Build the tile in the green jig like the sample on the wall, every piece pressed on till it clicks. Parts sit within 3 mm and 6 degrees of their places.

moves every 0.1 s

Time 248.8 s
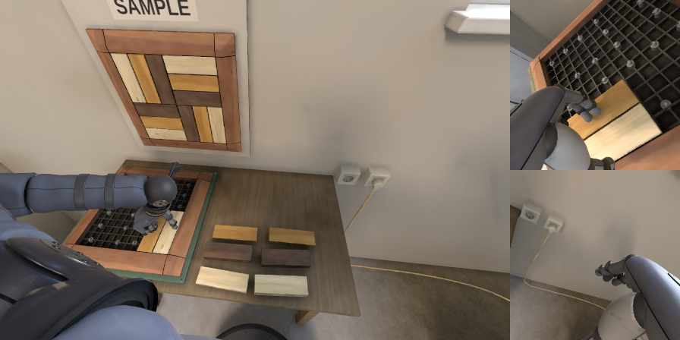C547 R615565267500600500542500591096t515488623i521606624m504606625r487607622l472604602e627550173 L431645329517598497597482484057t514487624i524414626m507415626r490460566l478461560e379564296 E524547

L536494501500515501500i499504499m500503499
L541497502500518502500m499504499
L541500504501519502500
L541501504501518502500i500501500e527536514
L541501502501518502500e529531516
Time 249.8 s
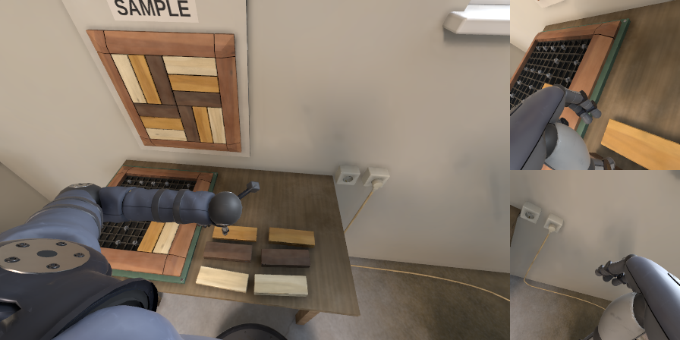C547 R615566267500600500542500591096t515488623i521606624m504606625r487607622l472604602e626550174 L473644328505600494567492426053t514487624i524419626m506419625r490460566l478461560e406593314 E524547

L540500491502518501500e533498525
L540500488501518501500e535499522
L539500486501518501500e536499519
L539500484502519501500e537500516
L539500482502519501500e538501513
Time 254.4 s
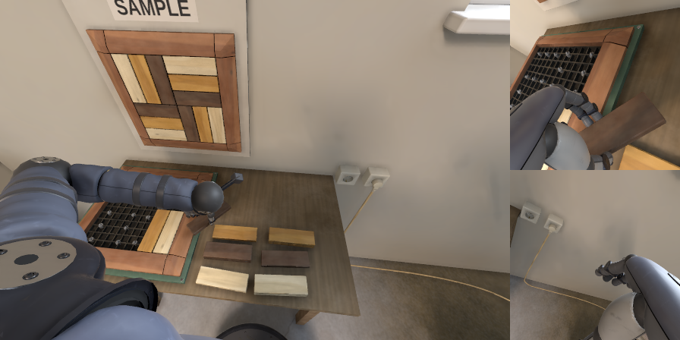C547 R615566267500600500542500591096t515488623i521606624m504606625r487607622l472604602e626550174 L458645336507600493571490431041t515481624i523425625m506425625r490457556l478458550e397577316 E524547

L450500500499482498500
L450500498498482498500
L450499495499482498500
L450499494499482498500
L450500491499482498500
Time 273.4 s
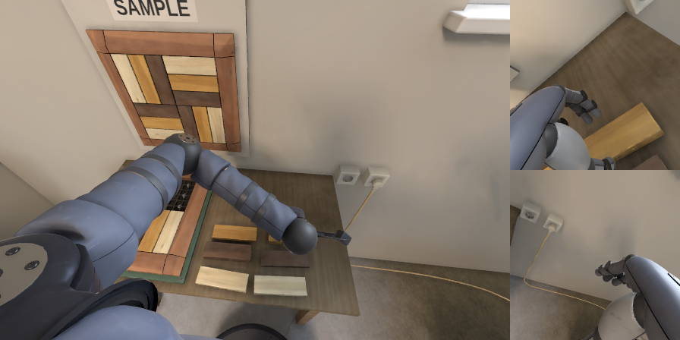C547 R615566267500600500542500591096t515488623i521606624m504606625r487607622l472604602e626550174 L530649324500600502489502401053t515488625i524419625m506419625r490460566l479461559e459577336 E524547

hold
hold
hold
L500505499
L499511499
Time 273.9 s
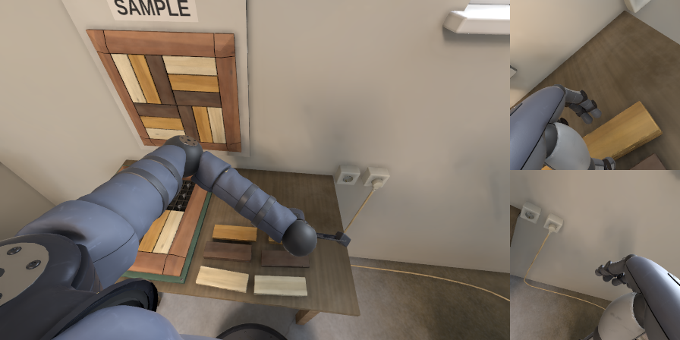C547 R615565267500600500542500591096t515488623i521606624m504606625r487607622l472604602e626550174 L530651324501600502489502401053t515488625i524419625m506419625r490460566l479461559e459578335 E524547

L499513500
L499510500
L500505500
hold
hold
Lt500496500i500504500m500504500
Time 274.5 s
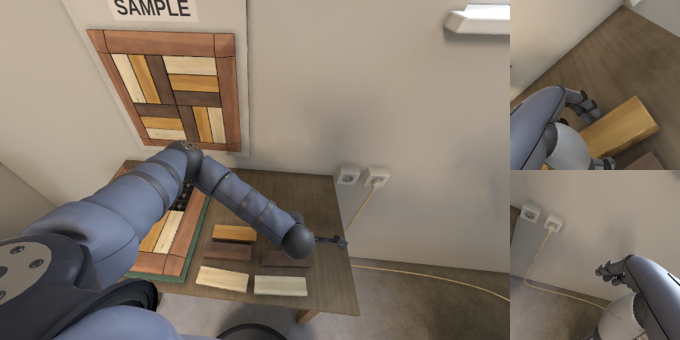C547 R615565267500600500542500591096t515488623i521606624m504606625r487607622l472604602e626550174 L530654324501600502489502401053t515488625i524419625m506419625r490460566l479461559e459581334 E524547

Lt500488500i500512500m500512500
Li500512500m500512500
Lt500500499i500501500m500501500
Lt501489498i499502499m500502498r500500499l500500499
L500501500t502477495i499507498m500507497r500500497l500500497
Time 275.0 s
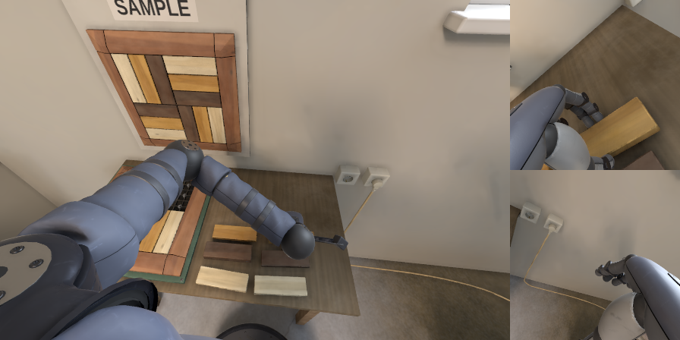C547 R615565267500600500542500591096t515488623i521606624m504606625r487607622l472604602e626550174 L530654324501600502489502401044t515483624i524425626m506425626r490460566l479461559e459581334 E524547

L500499500t502471493i498512498m500512496
L499489500t502473493i499513497r500500497
L497479502t502472492i499516496m499516495r500500497l501499498e496487505
L487476506499500501500l501499498e487482507
L475480511i498515497r500500497l500499498e472483507
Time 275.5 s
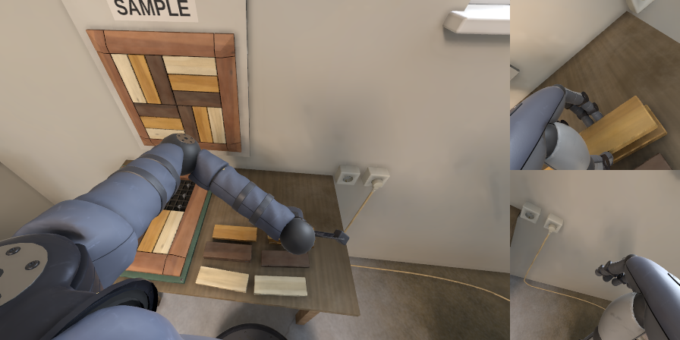C547 R615566267500600500542500591096t515488623i521606624m504606625r487607622l472604602e626550174 L527648325500600502489502401041t515481624i524426625m506425625r491460561l479460555e456576336 E524547

L462489517498500500500e456484505
L453496520498500500500t503471492m500514496r500499497l500500498e447485501
L449500522498501500500e442485496
L450500522498500500500t502471492l500499498e442483492
L450500521497500501500r499499498e444484487
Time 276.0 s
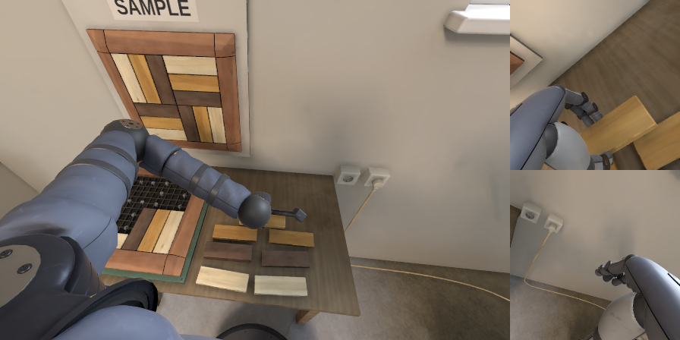C547 R615565267500600500542500591096t515488623i521606624m504606625r487607622l472604602e626550174 L504645336500600498488498401041t515481624i523425625m506425625r491459557l479459552e429568336 E524547

L450499521e445485482
L449500519498500500500e446483478
L448500516498500500500r500498499
L447500512498500500500
L446499509498500501500
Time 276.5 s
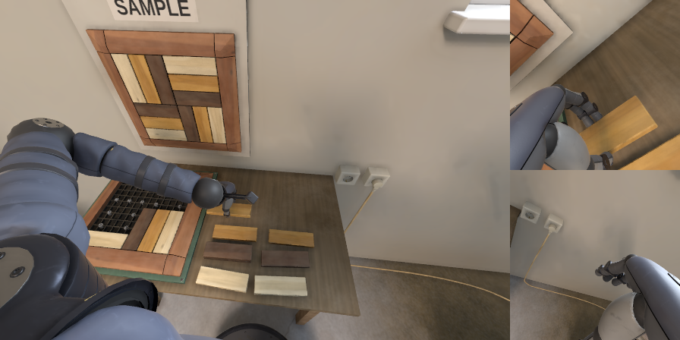C547 R615566267500600500542500591096t515488623i521606624m504606625r487607622l472604602e626550174 L476645345499600494488494401041t515481624i523425625m506425625r490457556l478458551e400560323 E524547

L446499507498500501500
L446500504498500500500
L446500501498499500500
L446500499498499500500
L446500498498500500500
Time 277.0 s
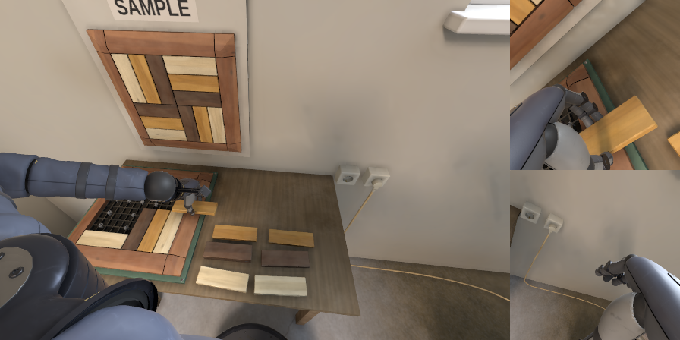C547 R615566267500600500542500591096t515488623i521606624m504606625r487607622l472604602e626550174 L447645347499600490489490401041t515481624i523425625m506425625r490457556l478458551e379555300 E524547

L446500495498500501500
L446499493498500501500e482493453
L447499492497500500500e486494454
L446500491e489493458
L447500490498500501500e492489462
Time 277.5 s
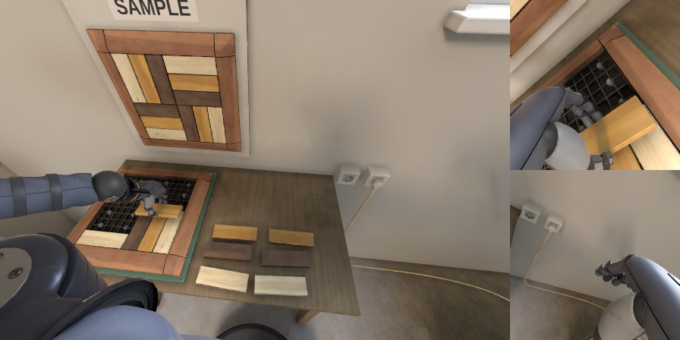C547 R615565267500600500542500591096t515488623i521606624m504606625r487607622l472604602e626550174 L418645344499599486489486402041t515481624i523425625m506425625r490457556l478458551e369551275 E524547

L447500488498500501500e496487470
L448500487498500500500e498485475
L448500487498500500500e499484479
L451499487498501501500e500484484
L461499490498501501500
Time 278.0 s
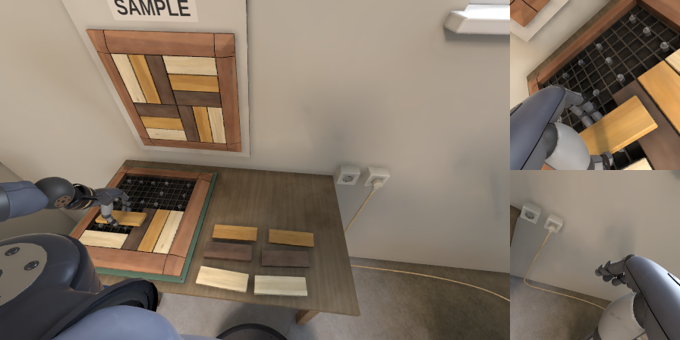C547 R615565267500600500542500591096t515488623i521606624m504606625r487607622l472604602e626550174 L390645337498598483489483402041t515481624i523425625m506425625r490457556l478458551e368543263 E524547

L473500493
L487500497
L496500499
hold
hold
hold
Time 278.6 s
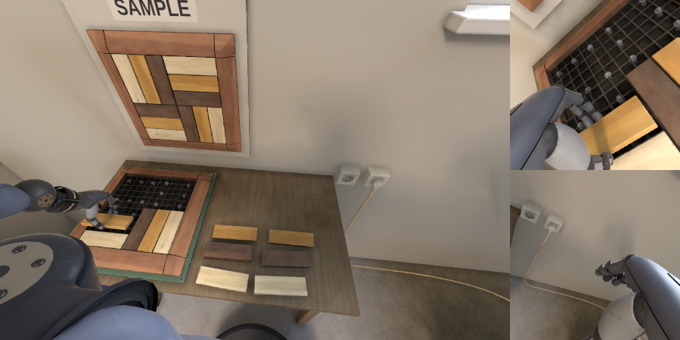C547 R615566267500600500542500591096t515488623i521606624m504606625r487607622l472604602e626550174 L382645335497598481488481402041t515481624i523425625m506425625r490457556l478458551e368541262 E524547

hold
L501500499
hold
hold
hold
L500506499
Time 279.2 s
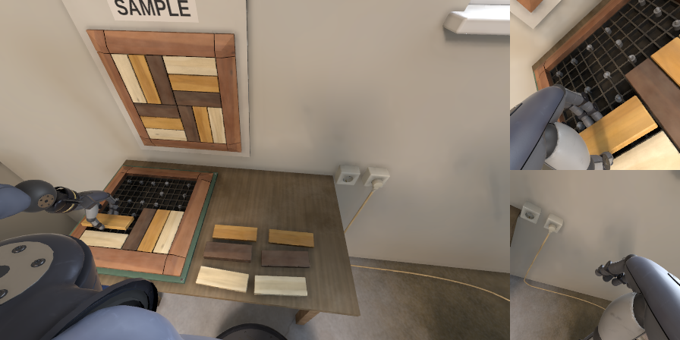C547 R615566267500600500542500591096t515488623i521606624m504606625r487607622l472604602e626550174 L382645335497598482488481402041t515481624i523425625m506425625r490457556l478458551e368541261 E524547

L500511499
L501511500
L500508500500499500500
L500506500
L500505500t501478495i500511498m499511497
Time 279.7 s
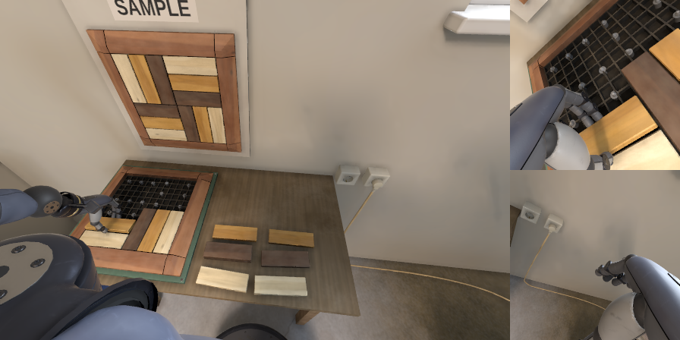C547 R615566267500600500542500591096t515488623i521606624m504606625r487607622l472604602e626550174 L383650335498598481489481402041t515481624i523425625m506425625r490457556l478458551e368542264 E524547

Lt500492499i500504500m500504499
Lt500501500i500499500m500499500
Lt500502500i499498500m500498500
Lt500502500i499496500m500497500
Lt500503500i500496500m500496500
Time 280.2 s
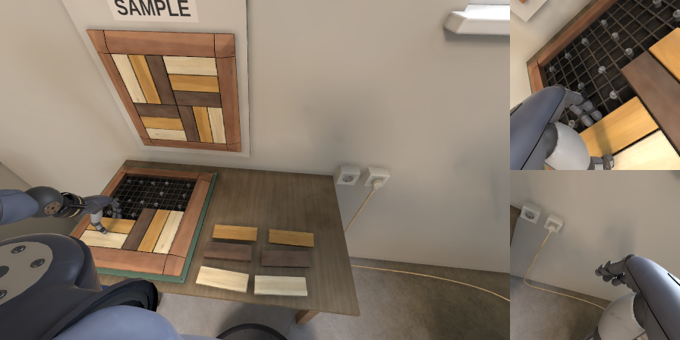C547 R615566267500600500542500591096t515488623i521606624m504606625r487607622l472604602e626550174 L383650335498598481489481402047t515484624i523422625m506422625r490457556l478458551e368542265 E524547

Lt500504500r500502504l500501501
Ll501502505
L500498499t500501500r500502507l500501504
L500490497r500500504l500501503
L499483493499500500500r500500502l500500502
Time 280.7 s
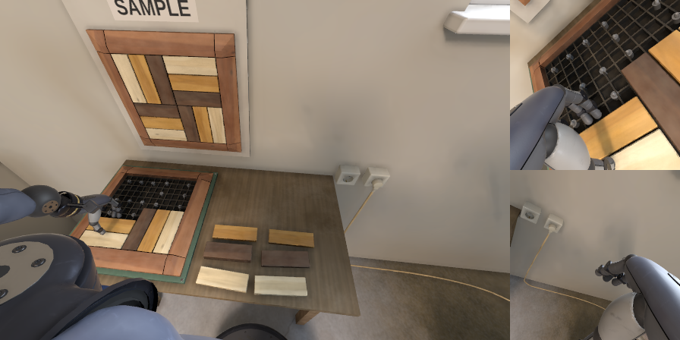C547 R615566267500600500542500591096t515488623i521606624m504606625r487607622l472604602e626550174 L383648334498598481489481402052t515487624i524420625m506420625r490459562l478460556e368542263 E524547

L498486483498500500500t500499500r500500502
L497495475497500500500l500500502e501492482
L497505481497500500500r500500502e500498490
L499512493r500500502l500500502
L500516500l501500501
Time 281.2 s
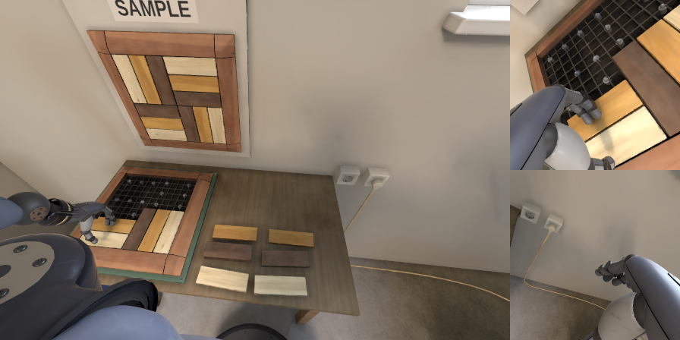C547 R615566267500600500542500591096t515488623i521606624m504606625r487607622l472604602e626550174 L381648327498598478489478403050t515487624i523422625m506421625r490459565l478460559e368539258 E524547

L500515500r500501501
L500514497i501496501m500497501l501501501
Li501493502m501495502
Li501492502m501494502
Li502491502m501493502
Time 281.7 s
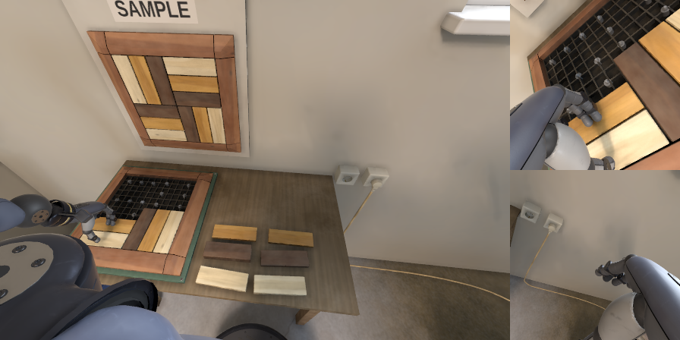C547 R615566267500600500542500591096t515488623i521606624m504606625r487607622l472604602e625550175 L381649328498598481490481402047t515487624i523425624m506424624r490460566l479461560e367540260 E524547

L499511496t500501500i502489502m501491502
L499502497i502488502
L500492497496502500500i502487502m501490502
L507489499498507500500
L514490499500513500500i500500499m500501500
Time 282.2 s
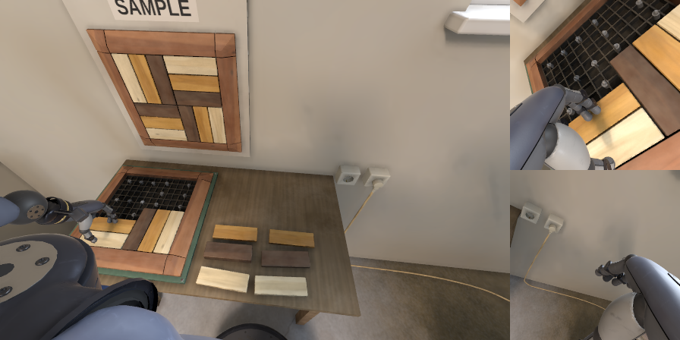C547 R615565267500600500542500591096t515488623i521606624m504606625r487607622l472604602e627550173 L384645326497598479483479404059t515487624i525412626m507414626r490460566l479461560e369537257 E524547

L520494497500517500500i499506499m500504499
L521498496501518500500i499506499m499505499e500501501
L521500497501518500500e499505498
L520500498501519499500
L520500498501519499500i500501500
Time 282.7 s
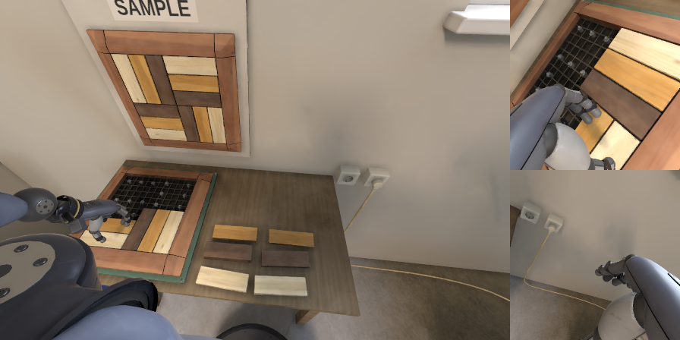C547 R615565267500600500542500591096t515488623i521606624m504606625r487607622l472604602e626550174 L394644324490598483451480415054t515488624i524419625m506419625r490460566l479461560e368538257 E524547

L522500497501519499500
L522500496501519499500
L521500497501519499500
L521500497501519499500
L521500497501518498500
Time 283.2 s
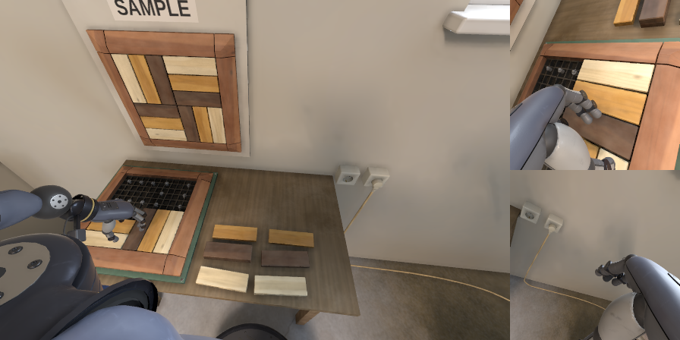C547 R615566267500600500542500591096t515488623i521606624m504606625r487607622l472604602e626550174 L405644323487599489424483437053t515488624i524419625m506419625r490460566l479461560e368541259 E524547

L520500497501518498500
L521500497501519498500
L521500497501519499500
L520500497501519499500
L520500497500519498500
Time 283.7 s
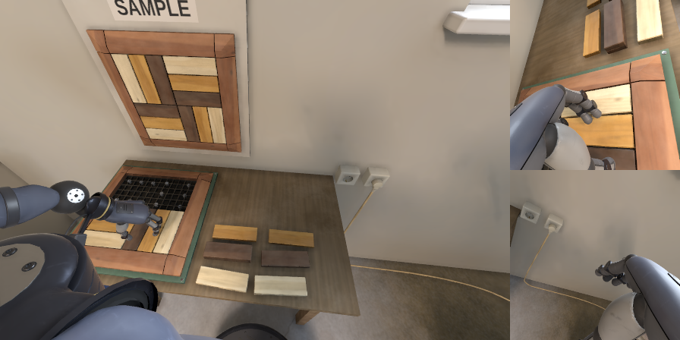C547 R615566267500600500542500591096t515488623i521606624m504606625r487607622l472604602e626550174 L416644321487599496407486467053t515488624i524419625m506419625r490460566l479461560e368545264 E524547

L520500497500518498500
L520500497500518498500
L521500497500519498500
L521500497500519499500
L521500498500519499500
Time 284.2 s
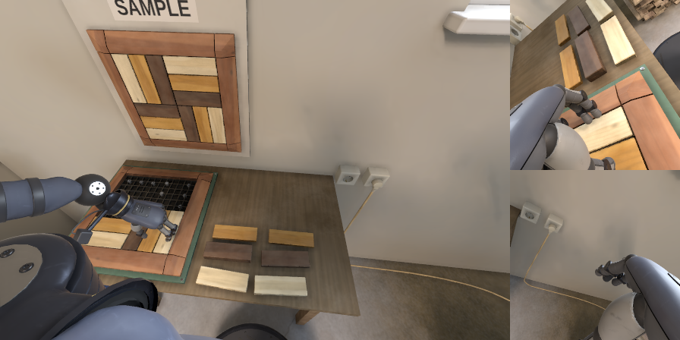C547 R615566267500600500542500591096t515488623i521606624m504606625r487607622l472604602e626550174 L428644320489599500401489501053t515488624i524419625m506419625r490460566l479461560e369548272 E524547

L520500497500518498500
L520500497500518498500
L520500497500519498500
L520500498500519499500
L520500498499518499500
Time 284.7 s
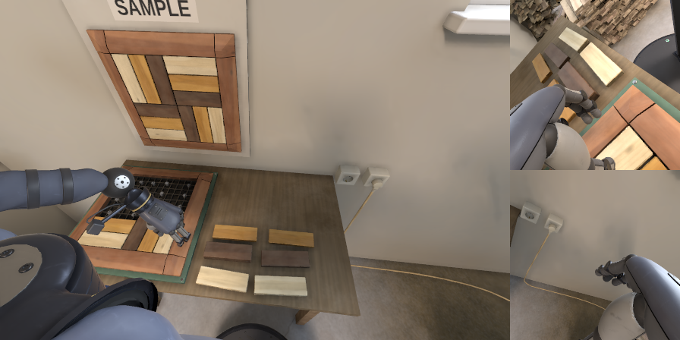C547 R615566267500600500542500591096t515488623i521606624m504606625r487607622l472604602e626550174 L439644318492600503407491535053t515488624i524419625m506419625r490460566l479461560e371551284 E524547

L520500497499518499500
L520500497499519498500
L520500497499519498500
L520500498499519499500
L521500498499519499500
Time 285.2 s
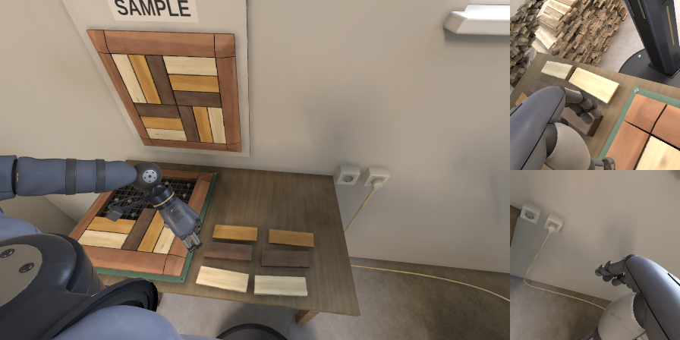C547 R615566267500600500542500591096t515488623i521606624m504606625r487607622l472604602e626550174 L450644317496600504425494566053t515488624i524419625m506419625r490460566l479461560e377554297 E524547

L521500498499518499500
L520500498499518499500
L520500498499519499500e520504528
L520500497499519499500e521503527
L520499498499519499500e523504526
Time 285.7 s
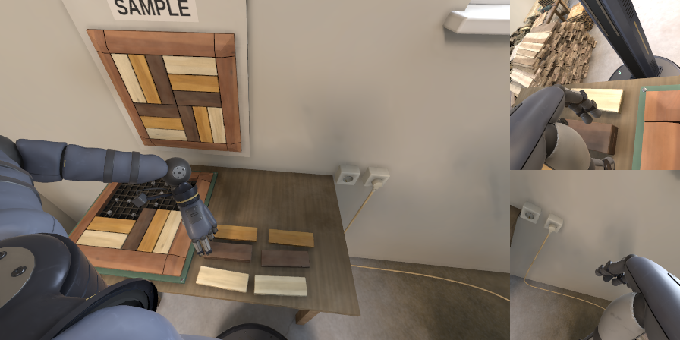C547 R615565267500600500542500591096t515488623i521606624m504606625r487607622l472604602e626550174 L461644315499600503452497588053t515488624i524419625m506419625r490460566l479461560e388557312 E524547

L521500497498518499500e525504526
L521500497498518499500e527505525
L520500498499519500500
L520501498499519500500
L520502497498518500500
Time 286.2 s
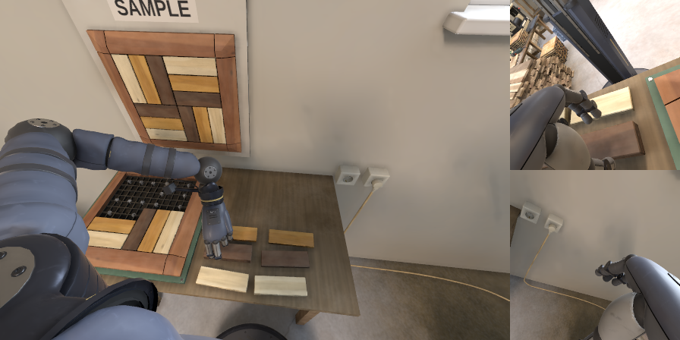C547 R615566267500600500542500591096t515488623i521606624m504606625r487607622l472604602e626550174 L472645314500600500485500599053t515488624i524419625m506419625r490460566l479461560e402561325 E524547

L521504497498518500500
L520506498499517499500
L514510498499513499500
L508513499499508500500
L503510500500504500500
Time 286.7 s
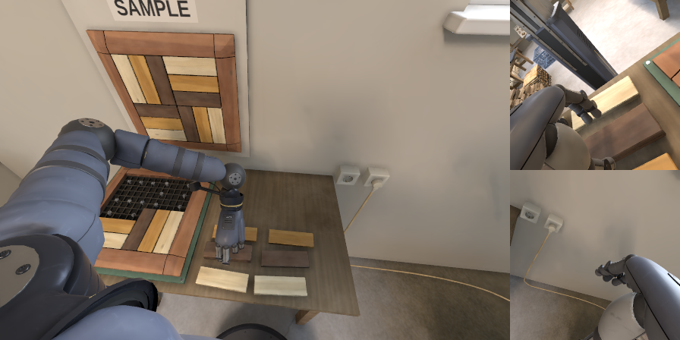C547 R615566267500600500542500591096t515488623i521606624m504606625r487607622l472604602e626550174 L479649313500600497509503600053t515488624i524419625m506419625r490460566l479461560e416565332 E524547

L501503500
L500500500
hold
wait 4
L499499500
hold
